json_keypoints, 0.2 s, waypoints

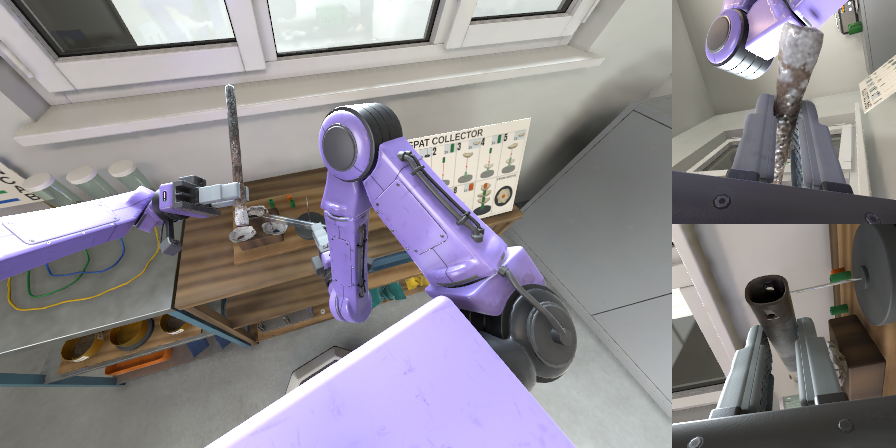R 437 -157 117, 99 -10 -3, -3 2 -100, 21. L 458 -17 317, -47 -85 23, 32 -40 -86, 17. Camera 116 -35 620, 51 -29 -81, -48 -87 0
{"right": {"points": [317.3, -145.1, 121.2, 437.2, -157.9, 138.0, 436.0, -156.9, 96.6]}, "left": {"points": [514.5, 85.8, 290.0, 464.0, -24.0, 301.4, 452.2, -9.1, 332.8]}}

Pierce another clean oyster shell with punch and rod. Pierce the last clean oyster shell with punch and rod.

{"right": {"points": [316.6, -145.3, 121.6, 436.2, -157.8, 128.3, 435.7, -157.3, 108.3]}, "left": {"points": [513.4, 85.1, 292.1, 460.0, -21.1, 311.4, 453.4, -12.8, 328.3]}}
